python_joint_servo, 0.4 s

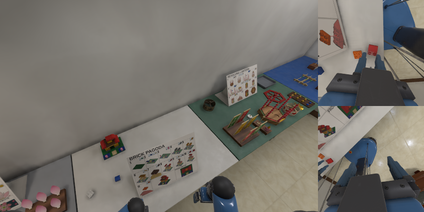R joints 2 -33 136 0 -103 0, 232 -221 218, 0 0 -100, -3 -100 0, 94. L joints -47 -28 104 0 -76 -33, 193 97 56, 0 0 -100, -98 -17 0, 28. Torso joints 806. Base. Camera 110 0 991, 68 0 -73, 0 -100 0
right.servo_j([0.037, -0.576, 2.375, -0.001, -1.797, -0.007])
right.gripper.move(0.094)
left.servo_j([-0.817, -0.483, 1.811, -0.005, -1.326, -0.578])
left.gripper.move(0.028)
torso.move(0.806)
base.move(0.000, 0.000, 0.000)

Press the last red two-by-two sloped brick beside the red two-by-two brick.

left.servo_j([-0.811, -0.477, 1.803, -0.001, -1.322, -0.583])
